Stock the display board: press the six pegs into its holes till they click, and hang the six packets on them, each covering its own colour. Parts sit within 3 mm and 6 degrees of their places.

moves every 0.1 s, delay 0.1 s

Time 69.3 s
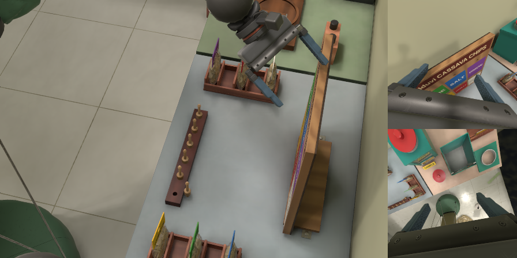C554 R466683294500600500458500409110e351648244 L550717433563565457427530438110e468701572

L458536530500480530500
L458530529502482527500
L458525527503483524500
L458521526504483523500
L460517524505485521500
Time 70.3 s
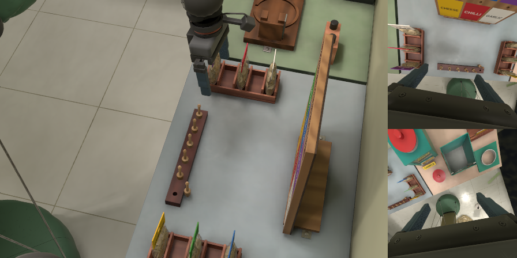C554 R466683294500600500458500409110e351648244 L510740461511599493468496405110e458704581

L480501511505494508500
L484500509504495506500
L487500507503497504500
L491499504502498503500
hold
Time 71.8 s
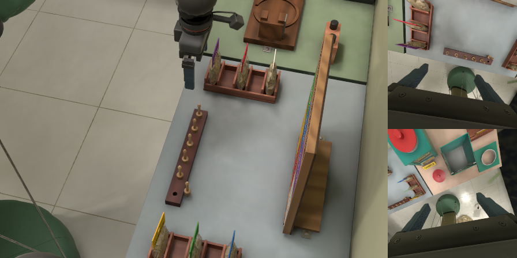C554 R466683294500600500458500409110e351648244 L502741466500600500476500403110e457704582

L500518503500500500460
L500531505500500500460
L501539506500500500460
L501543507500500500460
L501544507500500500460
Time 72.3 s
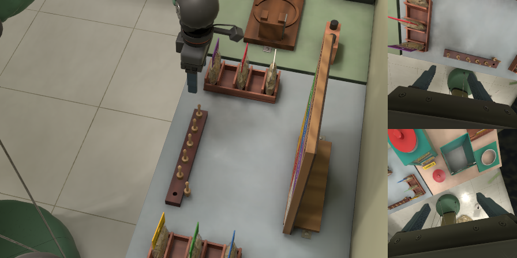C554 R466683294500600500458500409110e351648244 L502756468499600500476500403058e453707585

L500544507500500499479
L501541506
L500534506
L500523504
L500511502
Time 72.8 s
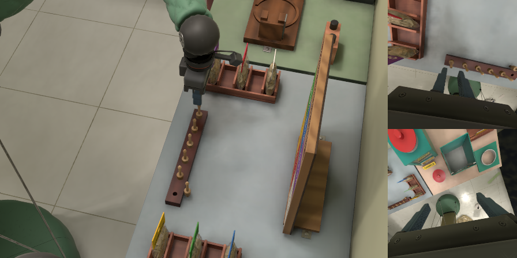C554 R466683294500600500458500409110e351648244 L503778472500600500476500403026e451710586

L499502500
hold
hold
L499501500
L499506500
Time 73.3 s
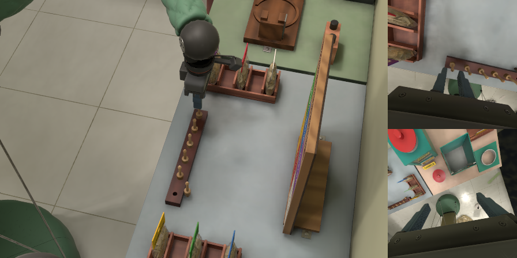C554 R466683294500600500458500409110e351648244 L504780472500600500476500403026e451710586

L498513500
L498518499
L498520499
L499517499
L498511499
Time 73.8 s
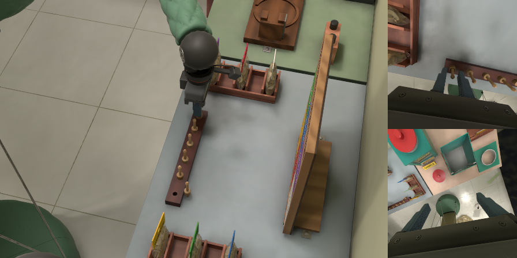C554 R466683294500600500458500409110e351648244 L503790472500600500476500403026e452712585

L498505500
L499500500
hold
L499498499500500500474
hold
hold
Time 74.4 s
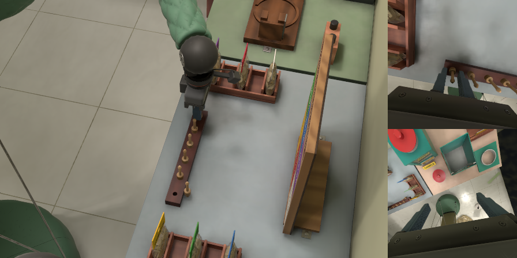C554 R466683294500600500458500409110e351648244 L503792472500600500476500403024e452712585

L499499500
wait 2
L499498500
L499495500
L499491500
L499483499
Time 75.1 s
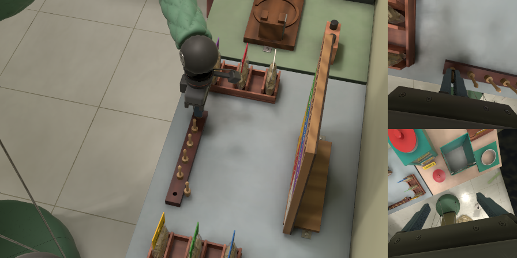C554 R466684294500600500458500409110e351648244 L503791472500600500476500403007e452712585

L500477499500501499500
L505475498499501495500
L509475497498500491500
L514477496496500486500
L519480495495500483500
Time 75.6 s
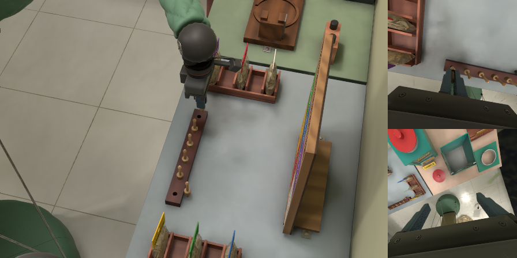C554 R466683294500600500458500409110e351648244 L507779471510599498475500403007e449710587

L520483493495500482500
L520484492496500481500
L520484492495500480500
L520483492495500480500
L519483492495500481500
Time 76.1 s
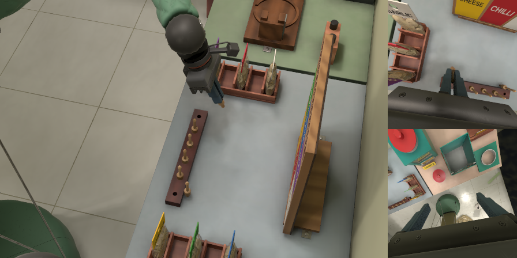C554 R466684294500600500458500409110e351648244 L518771467543589489475500403007e446710590

L518484492495500481500
L518485493496500482500
L516486494496500484500
L511489495497500488500
L505492496498500493500
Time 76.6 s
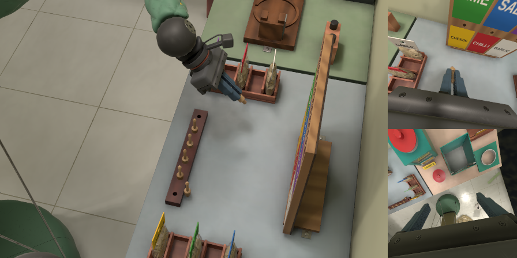C554 R466683294500600500458500409110e351648244 L528763464569570482476500403007e445710590

L501495498
L499497499500500499500
L499498500
hold
hold
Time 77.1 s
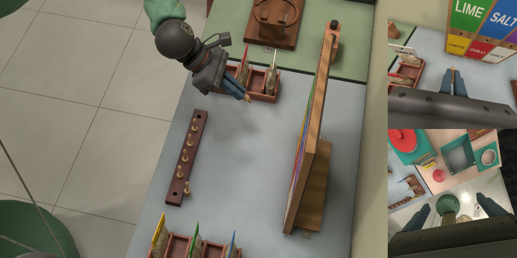C554 R466683294500600500458500409110e351648244 L529762463572567482476500403007e445710590

hold
L505499497499500496500
L513499494498500491500
L521500491497500486500
L528500490496500483500
L530499489495500481500
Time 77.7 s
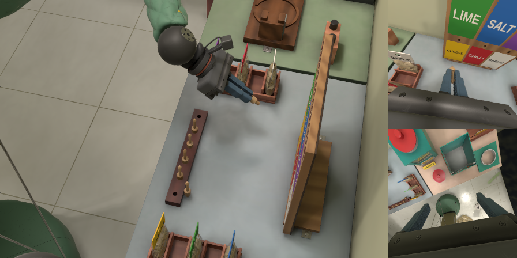C554 R466683294500600500458500409110e351648244 L537763460581555480476500403007e449712587

L529499488495500481500e522508486
L527499489495500481500
L526498490496500480500
L520502493496500480500
L515502494495500481500
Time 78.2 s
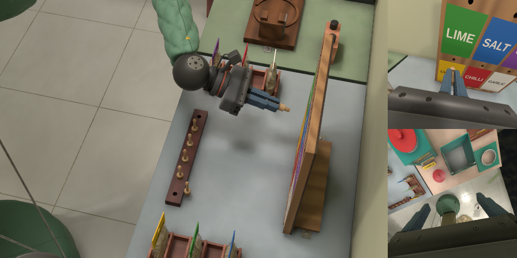C554 R466683294500600500458500409110e351648244 L553764455595521476476500403007e458718581

L509501496496500485500
L506500498497500489500
L502499499499500494500
hold
hold
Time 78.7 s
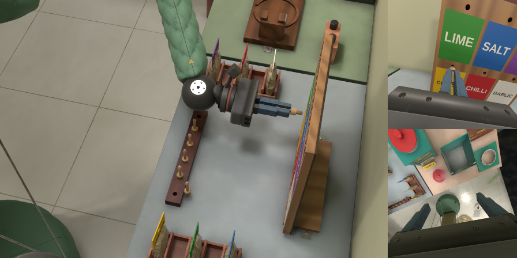C554 R466683294500600500458500409110e351648244 L557765453597500476476500403007e461721578

hold
L501498499
L504498498
L504498498
L503498498
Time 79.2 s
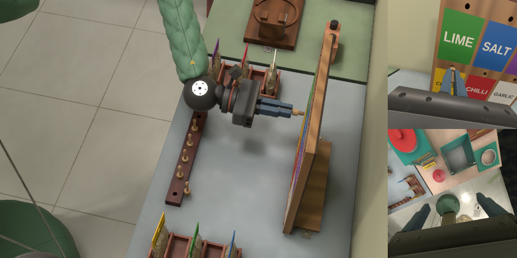C554 R466684294500600500458500409110e351648244 L558765453597500476476500403007e462722577

L503498499
L504498499
L504498499
L504498498
L504498498
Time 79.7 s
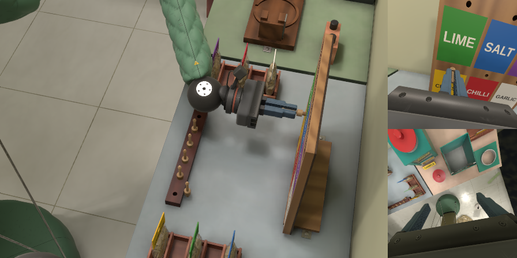C554 R466683294500600500458500409110e351648244 L561765452597500476476500403007e463722576

L504498498
L505498498
L506498498
L506498498
L506498498
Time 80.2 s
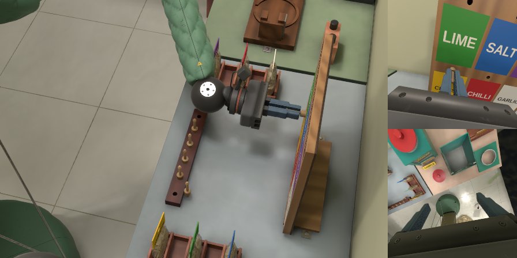C554 R466683294500600500458500409110e351648244 L563765452597500476476500403007e464723576

L506498498
hold
hold
L504498499
L502498499
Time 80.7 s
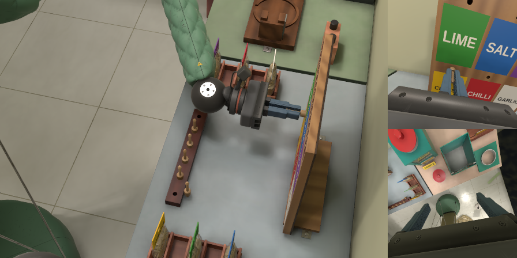C554 R466683294500600500458500409110e351648244 L563765452597500476476500403007e464723575

L500498500
L498498500
hold
hold
L498498499500500500520
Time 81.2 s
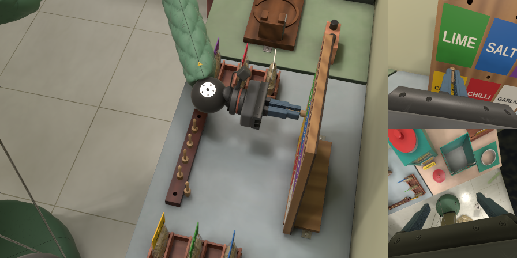C554 R466684294500600500458500409110e351648244 L563765452597500476476500403007e464723576

hold
hold
hold
hold
hold
L497497501500499501500
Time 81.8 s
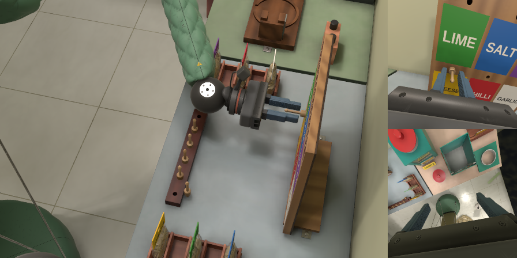C554 R466683294500600500458500409110e351648244 L562765452597500476476500403027e464723576

L492496502501499504500
L484495503502500509500
L475494505503500514500
L470495506504500517500
L470498504505501518500
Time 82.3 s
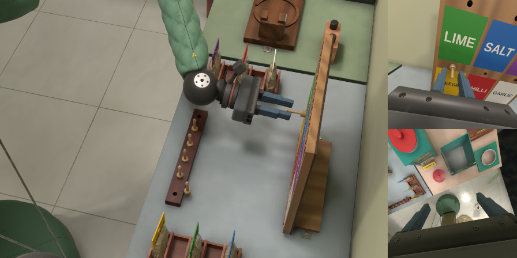C554 R466683294500600500458500409110e351648244 L554764454596517477477500403027e458718581

L473503503505501519500
L475506502505500519500
L476507501505500519500
L476507501505500519500e503493499
L475507501504500519500
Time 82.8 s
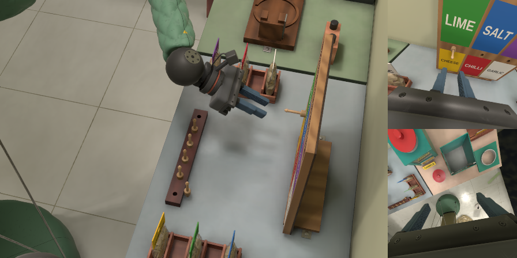C554 R466684294500600500458500409110e351648244 L541767455583551479476500403027e454713584

L474506501504500519500
L474508502505500520500
L475507502505500519500
L475506501505500519500
L474506501505500519500
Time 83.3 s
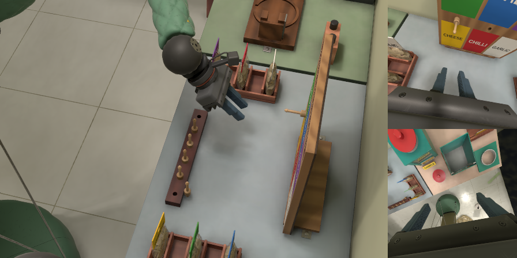C554 R466683294500600500458500409110e351648244 L527771457560578485476500403027e455712584

L473506501505500519500
L473505502505499519500
L473505502505499519500
L473506503505500519500
L472506504505500519500
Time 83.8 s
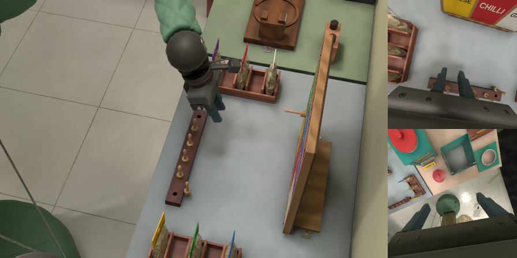C554 R466683294500600500458500409110e351648244 L513775458528596493476500403027e459712581

L471506505504500519500
L475506505503500516500e508500493
L482504504503500511500e508497494
L489501502502500506500e507499494
L495499500
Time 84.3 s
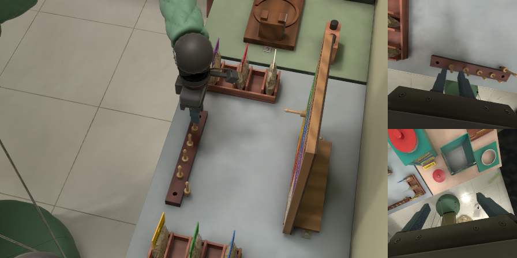C554 R466683294500600500458500409110e351648244 L501779460501600500476500403027e460711580

hold
hold
hold
L499502500
L499507500
L499515500
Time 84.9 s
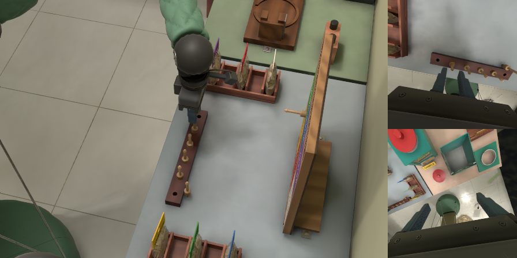C554 R466683294500600500458500409110e351648244 L500780460500600500476500403027e460711580

L499520500
L499521500
L499519500
L499512500
L499506499500500500500
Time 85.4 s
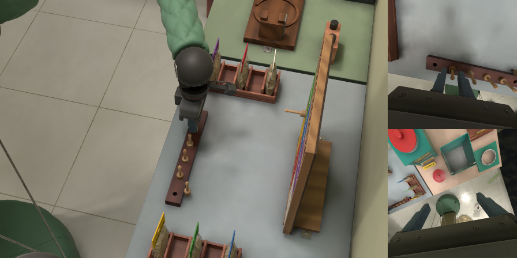C554 R466684294500600500458500409110e351648244 L500791460500600500476500403027e461714579

hold
hold
L499498500500500500473
hold
hold
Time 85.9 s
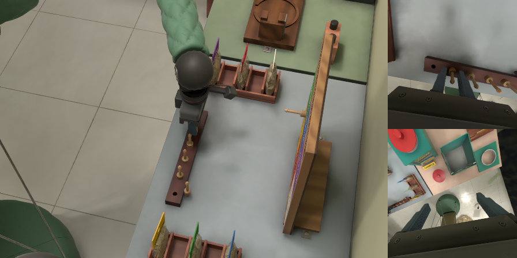C554 R466683294500600500458500409110e351648244 L500792460500600500476500403023e461714578

hold
hold
L498495500
L499490500
L499483499
L501478499500500498500
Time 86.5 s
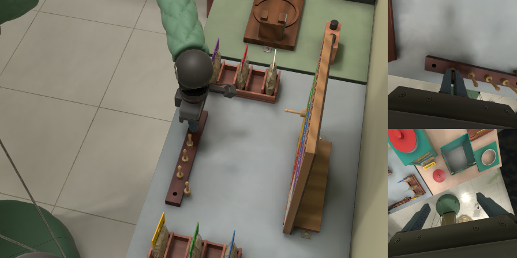C554 R466683294500600500458500409110e351648244 L500790460500600500476500403007e461713579

L505476499499500495500
L509475497498500491500
L514479494497500487500
L519482491496500483500
L522486488495500481500
